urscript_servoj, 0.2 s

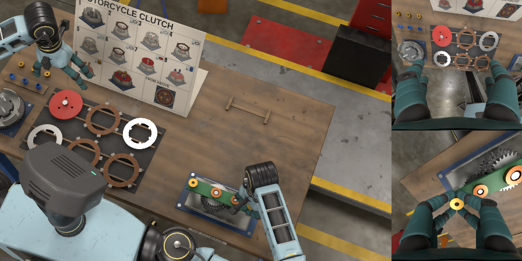R joints 86 105 -85 136 -89 90 154, 303 -375 91, 0 0 -100, 55 84 0, 1, tips 19 -10 130, 19 7 130, -19 9 130, -19 -10 130. L joints 127 47 -96 97 -62 106 -37, 432 200 307, 0 0 -100, 0 -100 0, 112, tips 19 66 131, 19 -66 131, -19 -66 131, -19 66 131. Torso joints 679. Base. Camera -175 -340 1466, 43 12 -90, 29 -96 1
servoj([1.4997, 1.8295, -1.4883, 2.3740, -1.5484, 1.5688, 2.6925]) # right
rq_move(254) # right
set_thumb([0.019, -0.010, 0.130]) # right
set_index([0.019, 0.007, 0.130]) # right
set_middle([-0.019, 0.009, 0.130]) # right
set_ring([-0.019, -0.010, 0.130]) # right
servoj([2.2080, 0.8142, -1.6814, 1.6988, -1.0850, 1.8578, -0.6378]) # left
rq_move(0) # left
set_thumb([0.019, 0.066, 0.131]) # left
set_index([0.019, -0.066, 0.131]) # left
set_middle([-0.019, -0.066, 0.131]) # left
set_ring([-0.019, 0.066, 0.131]) # left
set_torso([0.679])
set_base([0.000, 0.000, 0.0000])

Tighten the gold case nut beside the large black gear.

servoj([1.5244, 1.8296, -1.5131, 2.3749, -1.5570, 1.5689, 2.2367]) # right
rq_move(213) # right
set_thumb([0.019, -0.017, 0.131]) # right
set_index([0.019, 0.019, 0.132]) # right
set_middle([-0.019, 0.014, 0.131]) # right
set_ring([-0.019, -0.014, 0.131]) # right
servoj([2.2080, 0.8156, -1.6815, 1.7021, -1.0850, 1.8567, -0.6361]) # left
set_base([0.000, 0.000, -0.0001])
